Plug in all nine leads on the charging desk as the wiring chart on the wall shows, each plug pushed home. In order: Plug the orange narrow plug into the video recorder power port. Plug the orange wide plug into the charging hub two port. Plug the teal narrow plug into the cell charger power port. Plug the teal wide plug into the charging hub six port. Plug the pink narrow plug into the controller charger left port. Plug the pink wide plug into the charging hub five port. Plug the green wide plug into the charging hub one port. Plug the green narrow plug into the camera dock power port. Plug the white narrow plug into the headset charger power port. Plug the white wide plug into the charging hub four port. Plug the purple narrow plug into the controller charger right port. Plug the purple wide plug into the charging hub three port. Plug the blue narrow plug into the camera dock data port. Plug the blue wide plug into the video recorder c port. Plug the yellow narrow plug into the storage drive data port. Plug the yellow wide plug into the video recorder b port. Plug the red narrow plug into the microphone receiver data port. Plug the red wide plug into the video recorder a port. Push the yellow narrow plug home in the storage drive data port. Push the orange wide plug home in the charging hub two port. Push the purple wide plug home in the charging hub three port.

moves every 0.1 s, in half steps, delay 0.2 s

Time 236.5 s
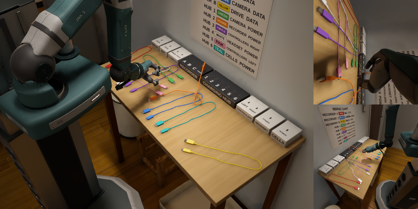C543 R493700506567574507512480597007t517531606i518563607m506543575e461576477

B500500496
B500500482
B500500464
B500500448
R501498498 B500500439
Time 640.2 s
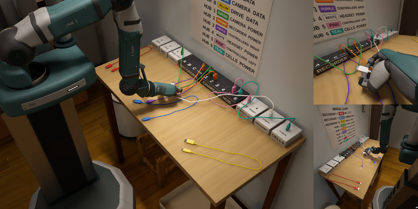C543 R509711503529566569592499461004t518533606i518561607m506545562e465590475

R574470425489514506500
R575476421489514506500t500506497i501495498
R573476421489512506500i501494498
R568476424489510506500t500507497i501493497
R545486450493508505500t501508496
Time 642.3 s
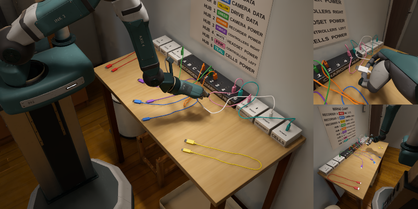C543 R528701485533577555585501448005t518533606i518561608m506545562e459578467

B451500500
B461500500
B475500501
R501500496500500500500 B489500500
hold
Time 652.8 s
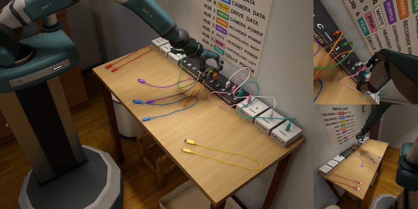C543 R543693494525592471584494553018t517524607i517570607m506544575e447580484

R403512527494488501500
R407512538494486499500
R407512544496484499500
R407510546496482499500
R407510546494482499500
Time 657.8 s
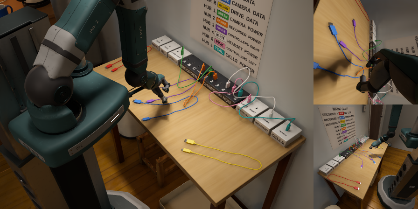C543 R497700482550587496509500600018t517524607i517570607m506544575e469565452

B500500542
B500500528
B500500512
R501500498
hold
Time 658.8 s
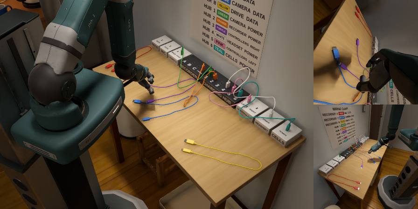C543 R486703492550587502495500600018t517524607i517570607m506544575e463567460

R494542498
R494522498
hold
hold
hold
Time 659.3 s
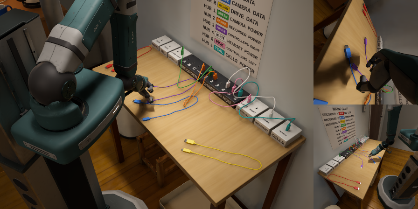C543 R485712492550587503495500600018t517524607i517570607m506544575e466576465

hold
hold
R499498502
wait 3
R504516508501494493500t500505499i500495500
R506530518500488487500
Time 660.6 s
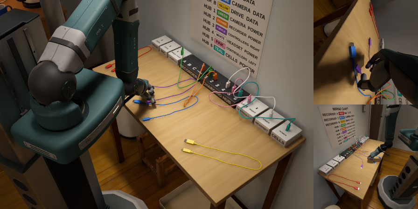C543 R487719495556583507488500599010t517529607i518564608m506543575e467585469

Rt500500499i500499499m500500499
Rt500503499i500496499m500500498
Rt500500501i499502501m500500501
hold
R500504503
R499508504
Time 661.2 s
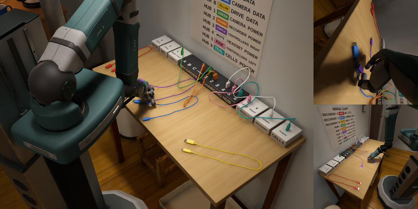C543 R487720495556583507488500599008t517530606i518563607m506543574e467586470

R500510503
R500510500
R498508499
R500506500
R500506500t501500500
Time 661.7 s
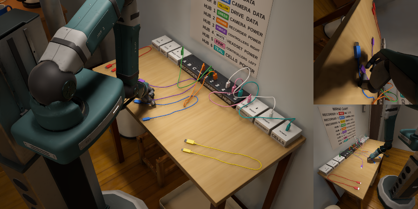C543 R487722496556583507488500599009t517530606i518564607m506543574e468588470

Ri500500501
hold
hold
Rt501505501i500496501
hold
Ri501496500
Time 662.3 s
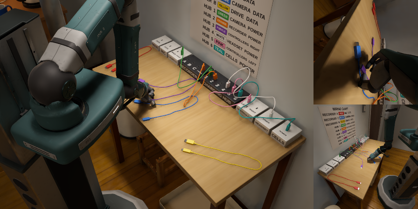C543 R487722496556583507488499599009t517530606i518564607m506543574e468588470

R500506497i501495500
Rt501502500
Rt501498500i500498501
Rt501500499i500498500
R500506497497500500500t501503498i500496498m500500497
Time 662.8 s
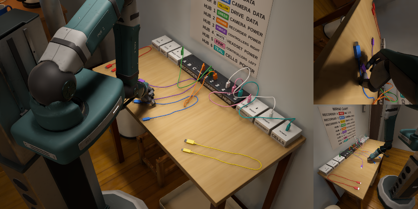C543 R486722496556583507488499599003t517534607i518560608m506543574e467588470

Rt501505498i501495498
Rt501505498m500500497
Rm500500497
Rm500500497
Ri501495498m500500497
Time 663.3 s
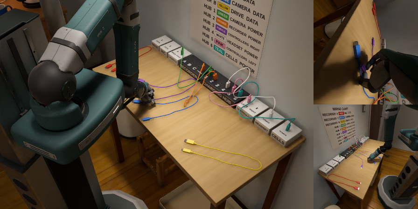C543 R486722496556583507488500599001t517535606i519558607m506544570e467588470

Rm500500497
hold
Rm500500497
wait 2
Rm500501498
hold
R500498497
R501492498
R503488505i501496499
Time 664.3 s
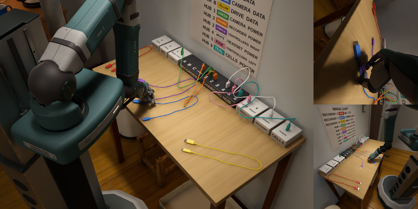C543 R486722496556583507488500599002t517535606i519558607m506545563e467588470

R503488515500498500500t500502499i500497499
R504492527i500498500m500500501
R507496535500496500500m500500502
R506504534m500500503
R502512525
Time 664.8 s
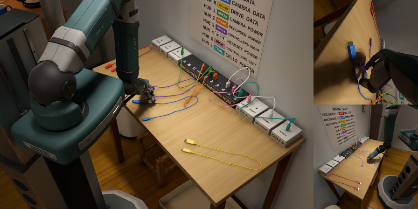C543 R487720500555583507487500599002t517534606i518558608m506545564e466585470

R500514516500498500500
R501512508
R500508503
Ri500498499
R500506500500500500500i500497499
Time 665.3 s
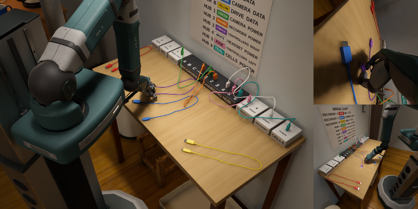C543 R488722505556583508485500599002t517534606i519558607m506545566e466588471

Rt501504499m500500499
R500500500i501496499m500500498
Rt501504498m500500497
hold
hold
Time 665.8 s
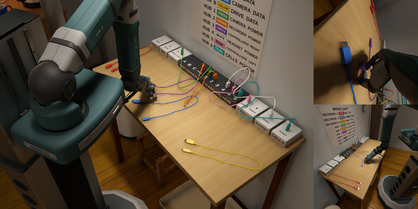C543 R488722506555583508485500599002t517534606i519557607m506545564e465588471

R500500500
hold
hold
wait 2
Rt500502499i500498499
Rt500499500i500501500
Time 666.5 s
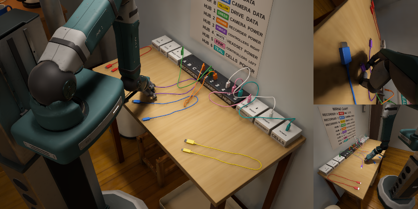C543 R488722506555583508485500599002t518534606i519558607m506545563e465587471

Rt500497500i500502500
Ri500502500
Ri500502500
hold
R496502499t500501500
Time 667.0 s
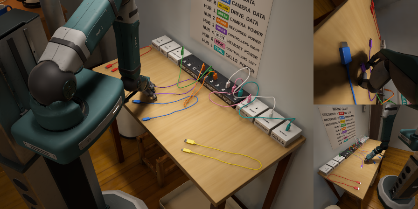C543 R488722506555583508485500599006t518532606i519560607m506545563e465588471

R488506495500498500500
R487508494
hold
hold
Rt500500501i499501502m500499503
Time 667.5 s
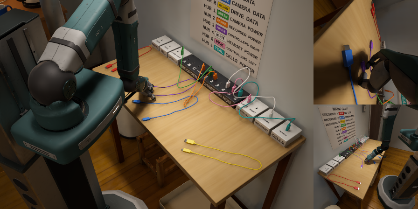C543 R486722506555583509484500599005t517533605i519560606m506545563e465588472

Rt501504501i500497502m500499511
hold
Rt501504501i501496501
Rt500503500i500495500
hold
Rt500498500i500499500
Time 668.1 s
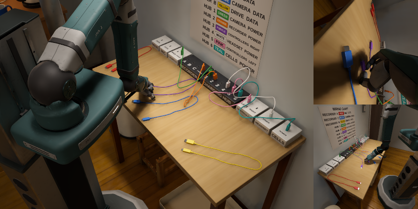C543 R486722506555583509484500599000t517536606i519558608m506543574e464588472

Rt501501499i501498499m500500499
Rt501503498i501496498m500500497
Rt501504498
Rm500500497
Ri500497500m500500497
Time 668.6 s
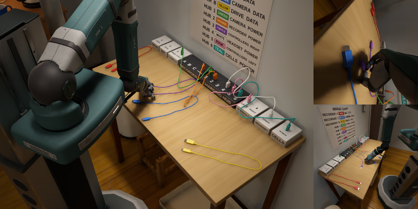C543 R486722506555583509484500599000t518538605i519555606m507543572e465588472

Rm500500497
Ri500496500m500500497
Rt501503499m500500497
Rm500500497
Rm500500497
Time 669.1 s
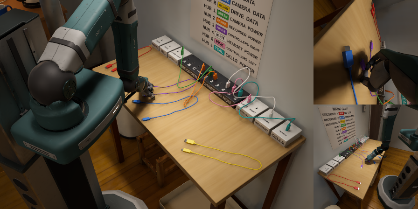C543 R486722506555583509484500599000t518539605i519554606m507544567e465588472

hold
R501506496499506507500i501496499m500501498
R500506497497516519500
R500506497496522526500m500501499
R501506496497526529500t500502500i500498500
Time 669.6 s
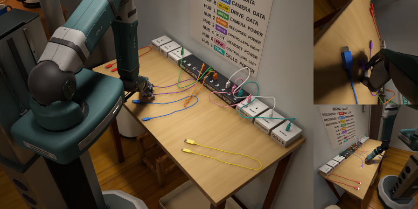C543 R486722506550586506489499599000t518539605i519553606m507544563e465587471

R501506496498528527500m500500502
R501506496501530527500
R503506497502530525500m500499503
R503504497503530524500
R503504497503532524500
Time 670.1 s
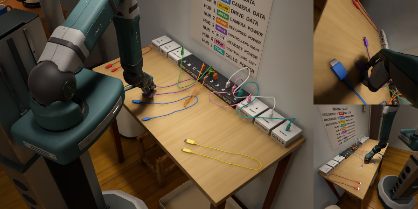C543 R485723505528596496515500599000t517539605i519553606m507544565e465583470

R503504497506532524500t501504498i501497499m500501499
R503504497507532522500
R503504497509532521500i501496499m500501498
R501504496510532519500i500496499m500500498
R501504496512532520500
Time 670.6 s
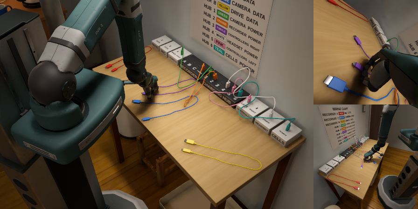C543 R484723505506600497542500591000t518539606i520553606m507545565e467583468

R500504497512532520500t501505498m500500499
R500504497513532519500
R500504497516532519500
R500504497517532517500
R500504497517532517500
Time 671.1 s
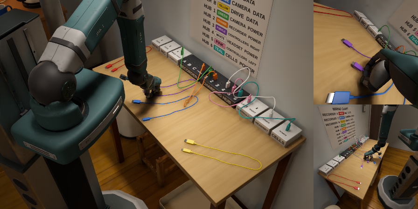C543 R484723505489599510567500575000t517539606i519552606m507545563e468584468

R500506497520532517500
R498506496521530515500
R498506496521528515500
R500506497524528515500
R500506497525528514500
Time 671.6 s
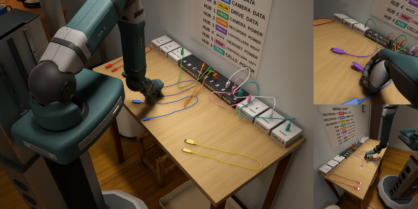C543 R484723505481593531585500553000t517539606i519552606m507545563e470587469

R500506497528526513500
R498508499529524512500
R498508499529522512500
R498508499532520512500
R498508499533520510500
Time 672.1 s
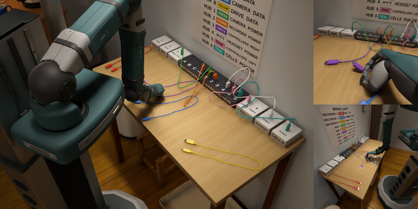C543 R483722506480579558595500533000t517539606i519552606m507545563e472595470

R498508499535518509500
R498508499526512506500
R498506499513506503500
Rt501505497
Ri501496498
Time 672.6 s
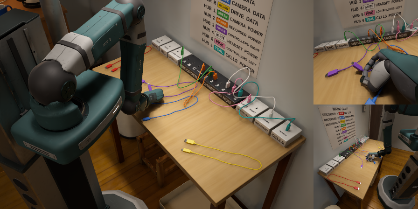C543 R484722507484562576598499521000t517539606i519552607m506545563e473605472

hold
R498504499t501503498i501498499m500500501
R498500499t500498500i499504501m500500502
R497498500t500491501i498511501m500499506
Rt500491500i498513502m500497509
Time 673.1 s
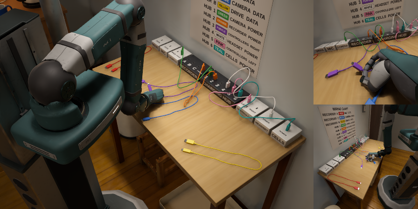C543 R484722507484562577598499521000t518539606i520553606m506545564e473605472

R499492502t500491501m500498508
R499482502t500496500i499504500m500501509
R496478502496496499500t500498500m500503507
R495480503484490494500m500502502
R496484505478486492500
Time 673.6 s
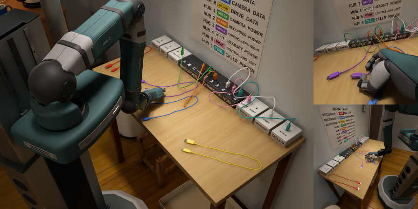C543 R483719507484563576598499521011t517529607i517566608m506543576e472601472

R495486503475486492500m500500498
R493484505475484492500
R493484505475482492500
R493486505474482494500
R496486505474482494500
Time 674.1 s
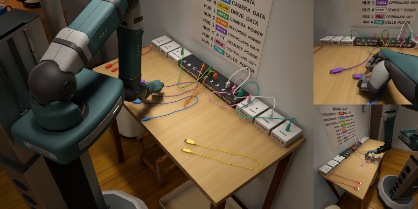C543 R482715507480579558594498535011t518529606i517566608m506544575e469588469

R497488503483486496500
hold
hold
R500498500500500500500
hold
